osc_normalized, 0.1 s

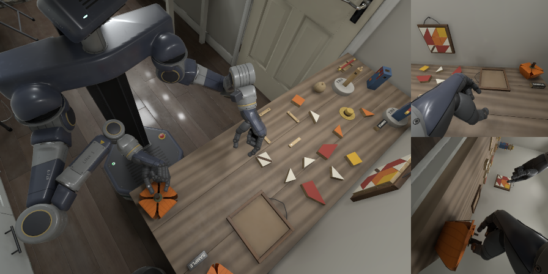R 415 -53 89, 82 -38 -42, 44 90 4, 19, tips 15 24 124, 15 71 126, 6 44 73, -10 41 65, -21 39 59. L 484 242 169, 22 -53 -82, -93 -38 0, 24, tips 15 -21 124, 15 -75 126, 6 -44 74, -10 -40 66, -22 -39 60. Base. Camera 617 -81 802, -33 34 -88, 59 80 8

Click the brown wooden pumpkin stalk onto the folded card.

[0.012, -0.009, 0.002, 0.000, 0.000, 0.000, 0.60, 0.000, 0.000, 0.000, 0.000, 0.000, 0.000, 0.000, 0.000, 0.000, 0.000, 0.000, 0.000, 0.000, 0.000, 0.000, 0.000, 0.000, 0.000, 0.000, 0.000, 0.000, 0.51, 0.000, 0.000, 0.000, 0.000, 0.000, 0.000, 0.000, 0.000, 0.000, 0.000, 0.000, 0.000, 0.000, 0.000, 0.000, 0.000, 0.000, 0.000]
